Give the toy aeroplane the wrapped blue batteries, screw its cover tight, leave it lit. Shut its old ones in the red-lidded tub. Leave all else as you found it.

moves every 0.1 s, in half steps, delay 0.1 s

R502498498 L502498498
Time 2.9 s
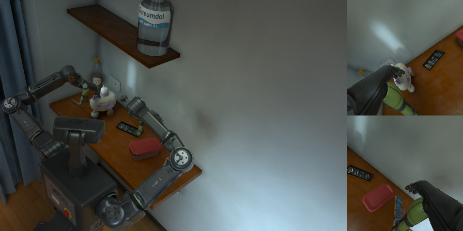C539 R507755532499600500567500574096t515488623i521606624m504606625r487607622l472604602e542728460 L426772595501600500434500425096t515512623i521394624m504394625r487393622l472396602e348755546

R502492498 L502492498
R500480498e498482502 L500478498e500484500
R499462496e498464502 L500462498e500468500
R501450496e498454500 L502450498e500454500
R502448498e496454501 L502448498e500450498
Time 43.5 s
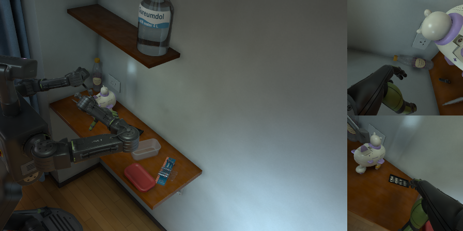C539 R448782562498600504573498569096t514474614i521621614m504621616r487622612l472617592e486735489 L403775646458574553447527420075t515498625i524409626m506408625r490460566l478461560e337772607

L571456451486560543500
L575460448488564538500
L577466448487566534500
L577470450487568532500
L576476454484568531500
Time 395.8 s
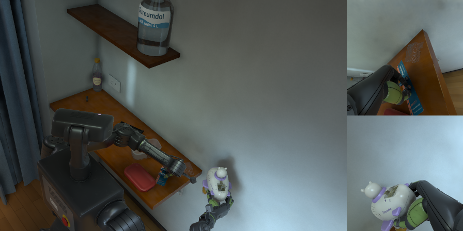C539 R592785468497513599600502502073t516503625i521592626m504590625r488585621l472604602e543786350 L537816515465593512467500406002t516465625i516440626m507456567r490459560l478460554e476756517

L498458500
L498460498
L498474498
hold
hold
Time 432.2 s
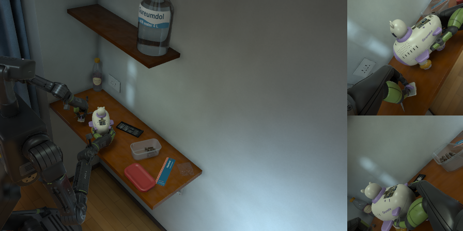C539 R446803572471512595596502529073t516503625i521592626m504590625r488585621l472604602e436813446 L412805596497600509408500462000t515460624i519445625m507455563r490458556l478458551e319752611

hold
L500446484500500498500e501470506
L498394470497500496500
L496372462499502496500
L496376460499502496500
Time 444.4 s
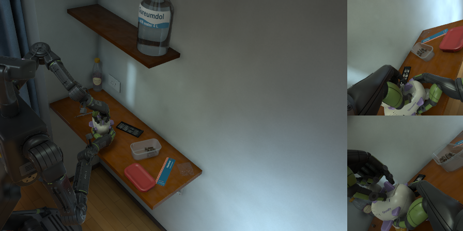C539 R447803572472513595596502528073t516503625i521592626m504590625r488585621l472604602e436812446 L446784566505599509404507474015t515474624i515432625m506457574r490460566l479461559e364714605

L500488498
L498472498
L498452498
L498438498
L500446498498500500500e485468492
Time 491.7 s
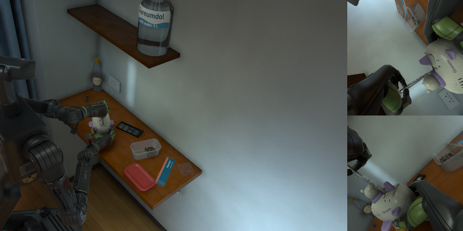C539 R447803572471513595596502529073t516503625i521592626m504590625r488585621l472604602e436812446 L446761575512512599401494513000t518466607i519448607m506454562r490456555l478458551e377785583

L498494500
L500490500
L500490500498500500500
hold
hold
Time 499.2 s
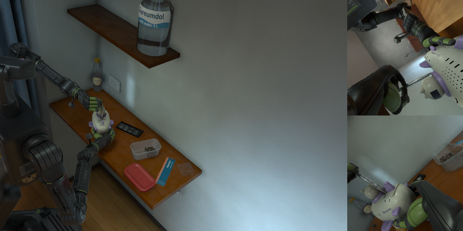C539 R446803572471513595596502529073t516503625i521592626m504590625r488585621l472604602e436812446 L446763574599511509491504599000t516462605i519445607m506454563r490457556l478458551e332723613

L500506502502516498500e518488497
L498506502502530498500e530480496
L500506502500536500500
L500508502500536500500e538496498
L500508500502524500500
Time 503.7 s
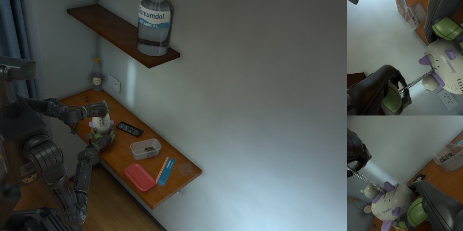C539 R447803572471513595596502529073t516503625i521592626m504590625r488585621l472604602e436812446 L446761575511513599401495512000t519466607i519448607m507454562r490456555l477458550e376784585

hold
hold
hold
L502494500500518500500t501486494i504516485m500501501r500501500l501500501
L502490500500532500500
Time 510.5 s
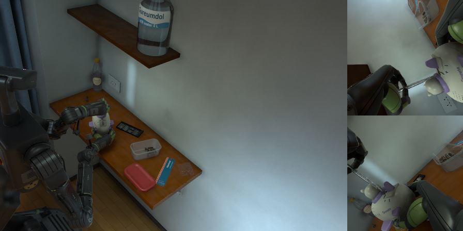C539 R447803572472512595596502528073t516503625i521592626m504590625r488585621l472604602e443822449 L446759576511517598401510509000t516465606i519448608m507455562r490457556l478458551e381806565

hold
hold
L500500500502500498500e497498509
L500502498501500496500e494496517
L498502498e495494519
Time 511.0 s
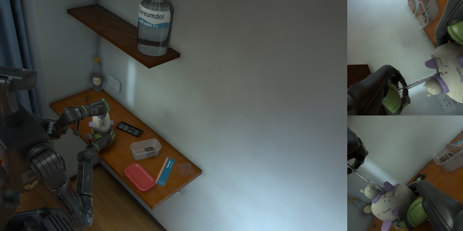C539 R447803572472512595596502528073t516503625i521592626m504590625r488585621l472604602e443822449 L446759576511517598401510510000t516465606i519448608m507455562r490457556l478458551e381806566

L498502500e496494517
Le498496510
L498500500
hold
hold
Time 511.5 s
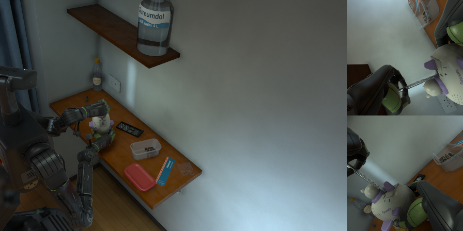C539 R447803572472512595596502528073t516503625i521592626m504590625r488585621l472604602e442821449 L446760576511517598401511510000t516465606i519448608m507455562r490457556l478458551e380805569

L496496499500518500500
L496494499500530498500
L496496501500512498500
L498500500500486500500t503487494
L500502498500480500500e525488490
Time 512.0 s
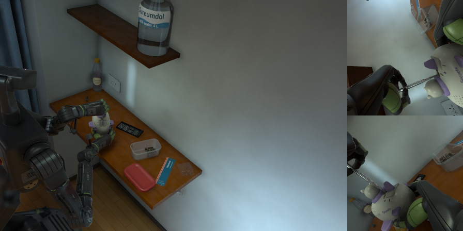C539 R446803572472513595596502528073t516503625i521592626m504590625r488585621l472604602e442821449 L446760576521517596403512519000t516465606i519448608m507455562r490457556l478458551e376806572

L499500496500486500500
L498500500500492500500e509490505
hold
hold
hold
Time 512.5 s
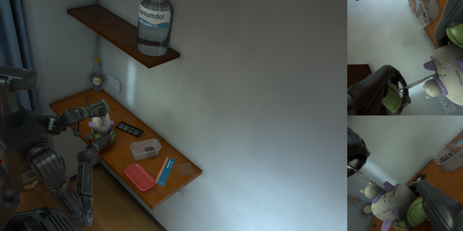C539 R447803572472512595596502528073t516503625i521592626m504590625r488585621l472604602e442822449 L446761575512517598401512510000t517465606i519448608m507455562r490457556l478458551e380804571

hold
L496494499499518504500
L494490499499530508500
L492494501499512506500
L496500503500486502500
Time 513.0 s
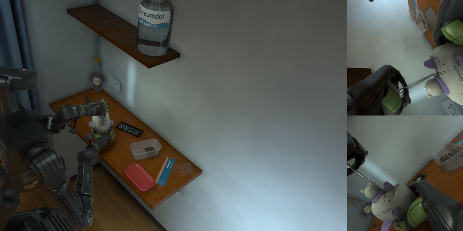C539 R447803572472512595596502528073t516503625i521592626m504590625r488585621l472604602e442822449 L446760575523518596403508522000t517465606i519448608m507455562r490457556l478458551e377804573

L500502498500478500500
L499500496500486500500
L498498498500494500500
hold
hold
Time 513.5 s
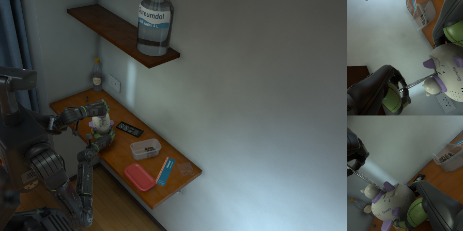C539 R447803572472512595596502528073t516503625i521592626m504590625r488585621l472604602e442822449 L446760575511518598401507510000t517465606i519448608m507455562r490457556l478458551e381803571

hold
hold
L498496500500518500500
L496496501500530502500
L496498503500510502500
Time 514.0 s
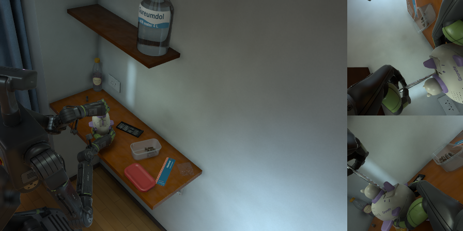C539 R447803572471512595596502528073t516503625i521592626m504590625r488585621l472604602e442822449 L446760575520518596402507519000t517465606i519448608m507455562r490457556l478458551e380803572

L498502500500484500500
L500502498500480500500
L500500498500486500500
hold
hold
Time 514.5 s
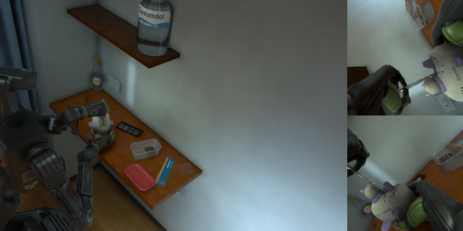C539 R447803572472512595596502528073t516503625i521592626m504590625r488585621l472604602e442822449 L446761575511518598401507510000t517465606i519448608m507455562r490457556l478458551e381803571

hold
hold
hold
L496508501498500498500
L494514503495500497500
L494510503496500499500
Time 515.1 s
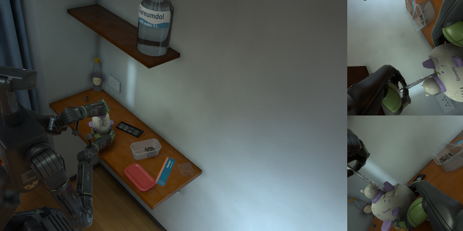C539 R447803572472512595596502528073t516503625i521592626m504590625r488585621l472604602e442822449 L445761575511519598401507510000t517465606i519448608m507455562r490457556l478458551e380803571

Lt503484492i505519483
Lt504481490i506521481
L500508502t504478487i506523477
Lt505475484i507525474
Lt506471480i508527470
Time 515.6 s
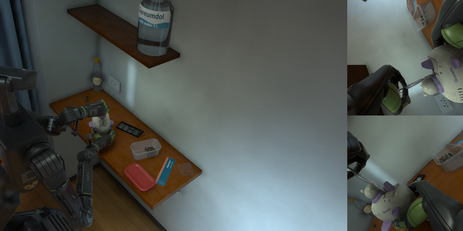C539 R447803572472512595596502528073t516503625i521592626m504590625r488585621l472604602e442822449 L445762576512520597401509510000t517464606i519448608m507455562r490457556l478458551e380804570

hold
Lt506471480i508528469
hold
hold
L498508502498518502500i509530467
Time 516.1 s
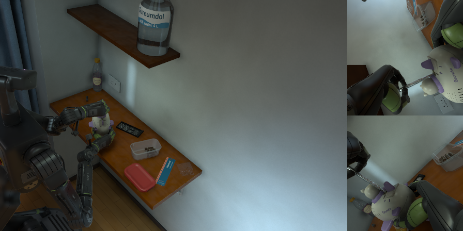C539 R447803572472512595596502528073t516503625i521592626m504590625r488585621l472604602e443822449 L445762576512520597401509510000t516462606i519446608m507455562r490457556l478458551e380804570

L498508502496536503500
L497508505498542500500e441508549
L497508505498544498500e430492571
L497508505498544498500t507474481e424490570
L496508503498542498500e425494554
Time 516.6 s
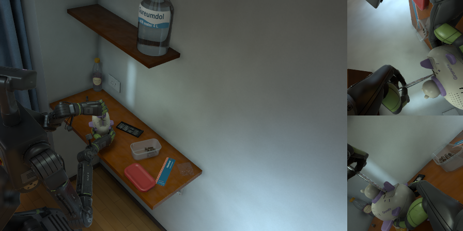C539 R447803572472512595596502528073t516503625i521592626m504590625r488585621l472604602e443822449 L446762575539521590408509538000t516461606i519445608m507455562r490457556l478458551e369805580

L496508501498526500500
L498508500500510500500
hold
hold
hold
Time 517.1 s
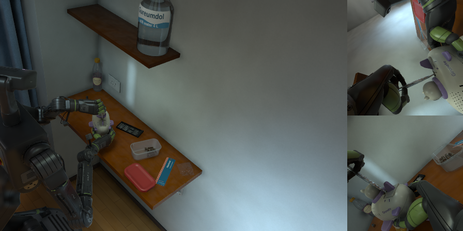C539 R447803572472513595596502528073t516503625i521592626m504590625r488585621l472604602e443822449 L446762575556520580417510555000t516461606i519445608m507455562r490457556l478458551e359803587

hold
L501510504498518502500
L499510506498536502500
L497510507498544502500
L497510505498544500500
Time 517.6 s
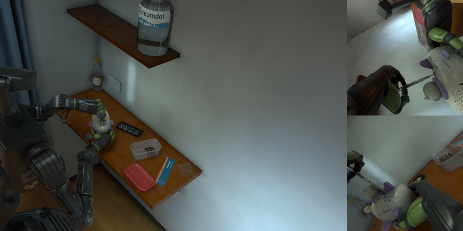C539 R447803572472512595596502528073t516503625i521592626m504590625r488585621l472604602e443822449 L446762575566520572425510566000t516461606i519445608m507455562r490457556l478458551e353802592

L497512505498544498500
L499512504498542498500
L499510504498526500500
hold
L502510500498502502500
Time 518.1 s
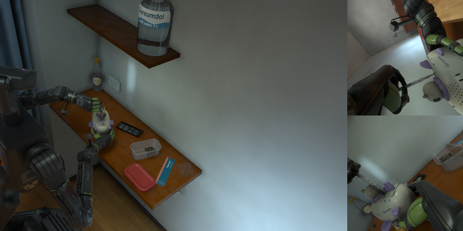C539 R446803572472513595596502528073t516503625i521592626m504590625r488585621l472604602e443822449 L446763574587519545452511587000t516461606i519445608m507455562r490457556l478458551e335791602

L502510500
hold
hold
L502510500500514502500e477466520
L500512500501528504500
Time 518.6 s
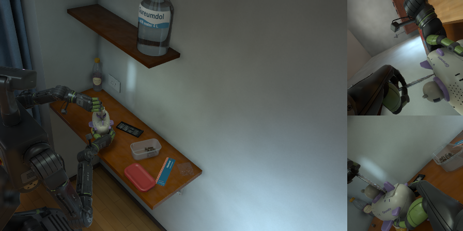C539 R446803572472513595596502528073t516503625i521592626m504590625r488585621l472604602e443822449 L446763574588520544453511588000t516461606i519445608m507455562r490457556l478458551e335791602

L499512504501532504500
L499510506500534502500
L499512506500534502500e489482506
L499512504498534500500e508526489
L498512500498534500500e522544483
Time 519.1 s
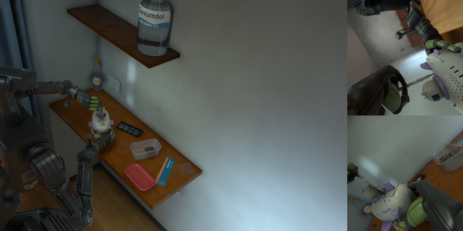C539 R446803572472513595596502528073t516503625i521592626m504590625r488585621l472604602e443822449 L446763574596521519479509597000t516461606i519445608m507455562r490457556l478458551e328777609

L500510498498526500500e520532487
hold
hold
L500510498
L500510498500502502500
L502512500503516504500
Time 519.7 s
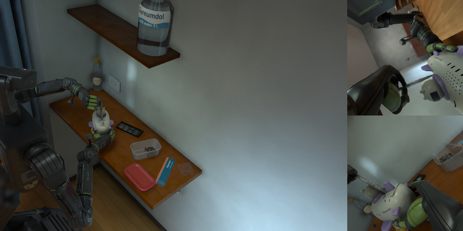C539 R446803572472513595596502528073t516503625i521592626m504590625r488585621l472604602e442821449 L446763574598520502496511599000t516461606i519445608m507455562r490457556l478458551e331783606

L506512501503536506500
L506512501501550506500t508475482
L502512502499552504500
L500502500498538502500
L498488500
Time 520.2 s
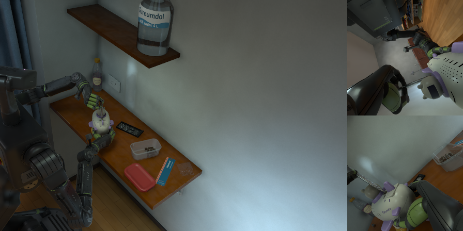C539 R446803572472513595596502528073t516503625i521592626m504590625r488585621l472604602e442821449 L447764573593523472526510596000t516461605i519445607m507455562r490457556l478458551e343784606

L497484496502480498500
L499490490507442493500t506477485i508529472
L496496488509424493500t505480489i507526476l500500499e414502505
L497494490505436493500t505477486i508528473
L499494494501452496500t506474483i509529470
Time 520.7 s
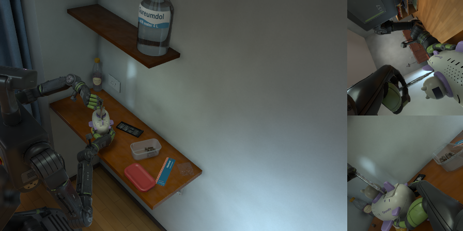C539 R446803572472512595596502528073t516503625i521592626m504590625r488585621l472604602e442822449 L447762574598521499499506600000t518462605i519446607m507455562r490457556l478458551e335784606

L501496496502460498500i509530469l501500500
L501498494502462500500t505478486i508528473r500499500e511516492
L503498493500462500500t504482490i507526477m500499498r500499498l500499499
L505498495500456500500t502486494i506524480
L506498497502446500500t501490496i505521483
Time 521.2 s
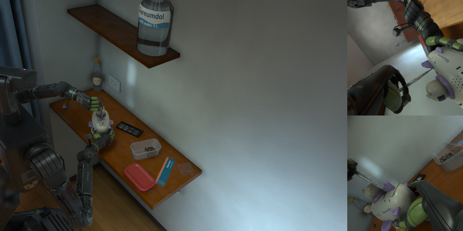C539 R446803572471513595596502528073t516503625i521592626m504590625r488585621l472604602e442822449 L446761573591519536462505592000t519462606i519446607m507455562r490456555l478458550e333785606

L504496497502438500500t502488495i506521482r499500500
L504496497500434500500t502481490i506522479m500500501r500500501l501501501e616554436
L506496497500428500500t503477487i507524476e633546417
L504498497502422502500t504474484i508525473m500500502r500500501
L501498496502422502500t504472481i508527469e623502417
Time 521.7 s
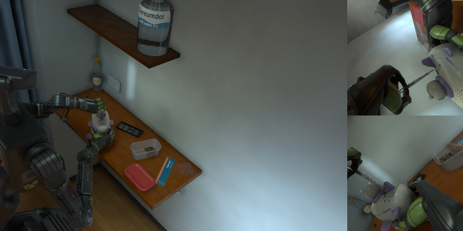C539 R446803572471513595596502528073t516503625i521592626m504590625r488585621l472604602e442822449 L447760575558518580419507558000t519464607i519448608m507454561r490456555l478458550e360799591

L501498496502438502500t504471480i509528467l500500501
L499502496502458502500t504472481
L498502500502476502500t503474483i508528469
L498502500500488502500t503479488i508527474m500500499r500500499l500500499
L500500500500494500500t502484491i507525477m500499497r500499498l500499498
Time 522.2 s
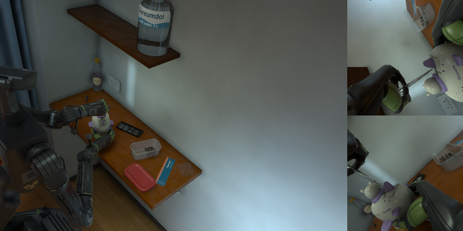C539 R446803572471512595596502529073t516503625i521592626m504590625r488585621l472604602e442822449 L445760575514518597401506513000t519462606i519446607m507454562r490456555l478458551e381799577

L500500500t501488494i505522481
Lt501491496i505519484m500500499r500500499l501500500
Lt501489496m500501501r500500501
L498498500500506502500
L496498503503520506500
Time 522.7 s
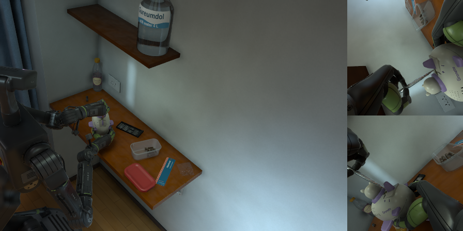C539 R446803572471512595596502529073t516503625i521592626m504590625r488585621l472604602e442822449 L445761575511518598401506510000t519465607i519448607m507454560r490456554l478457549e382798576

L495498505503528510500t501486495m500500502l500501501
L494500503503508506500
L498502500502484502500
L502502498500478500500
L499500496500486500500
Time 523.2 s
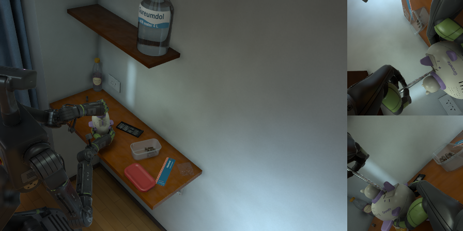C539 R446803572471513595596502529073t516503625i521592626m504590625r488585621l472604602e443822449 L445761576517517597401501517000t519465607i519448607m507454562r490456555l478458550e379799578

L498498498
hold
hold
hold
hold
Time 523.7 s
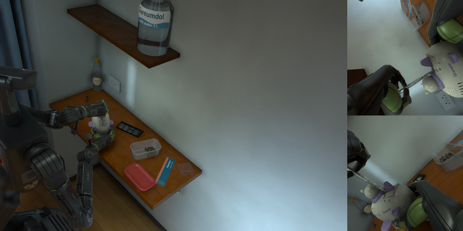C539 R446803572471512595596502529073t516503625i521592626m504590625r488585621l472604602e443822449 L445761576511517598401501511000t519465607i519448607m507454563r490456555l478458550e381798577

L500494500501520504500
L502490500501534508500
L500494502501512506500
L500500500500486502500
L502502498502480500500
